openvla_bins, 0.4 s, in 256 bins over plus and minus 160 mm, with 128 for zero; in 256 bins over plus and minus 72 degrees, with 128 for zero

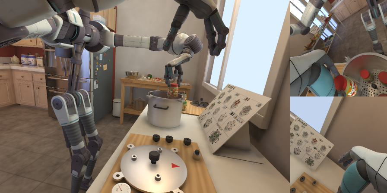R 137 -147 418, -9 97 24, 99 11 -6, 119, tips 21 -14 152, 34 129 154, 9 130 155. L 159 -72 776, 0 100 9, 90 -4 44, 25, tips 21 -26 153, 23 -87 155, 9 -55 79. Base. Camera 1213, 8 -97 -24

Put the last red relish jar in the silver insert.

128 128 128 128 128 128 255 128 128 128 128 128 128 128 128 128 124 172 139 129 128 128 22 129 128 128 128 128 128 128 127 128 128 128 128
